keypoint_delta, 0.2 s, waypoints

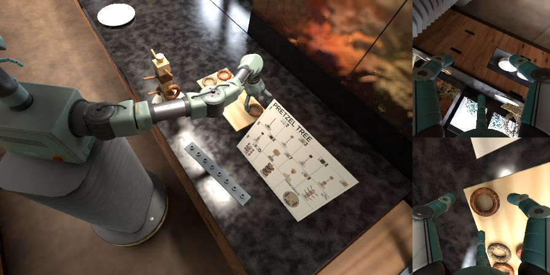R 257 895 716, 27 96 -8, -92 28 27, 104, tips 0 -60 147, 52 30 147, -52 30 147. L -1015 898 890, 68 72 11, -72 64 25, 112, tips 0 64 147, 56 -32 147, -56 -32 147. Base. Camera 1888, 1 87 50, 100 -1 0

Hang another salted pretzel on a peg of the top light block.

R505505500535468511535506490t500500500i500500501m500500500 L499500500504498499498503501t500500500i500500500m500500500 B500500501
